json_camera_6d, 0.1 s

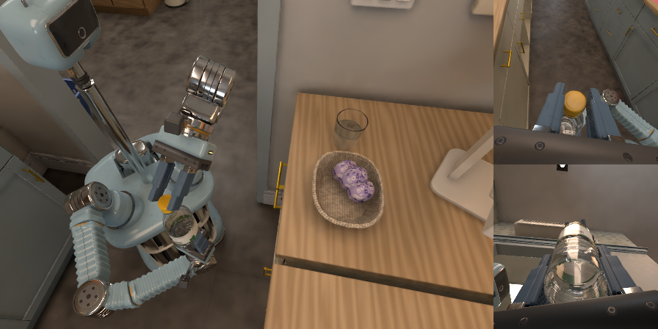R -141 162 631, -3 -55 -84, 89 36 -27, 58. L -145 62 483, -37 93 3, -89 -36 27, 31. Camera 1542, -3 -55 -83
{"right": {"position": [-0.141, 0.162, 0.631], "rotation": [-0.453, 0.752, -0.478, 0.891, 0.364, -0.273], "gripper": 0.058}, "left": {"position": [-0.145, 0.062, 0.483], "rotation": [-0.265, -0.070, -0.962, -0.890, -0.365, 0.272], "gripper": 0.031}}

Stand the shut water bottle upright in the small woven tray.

{"right": {"position": [-0.141, 0.161, 0.629], "rotation": [0.035, 0.832, -0.554, 0.999, -0.043, -0.001], "gripper": 0.053}, "left": {"position": [-0.145, 0.064, 0.484], "rotation": [-0.266, -0.067, -0.962, -0.890, -0.367, 0.271], "gripper": 0.021}}
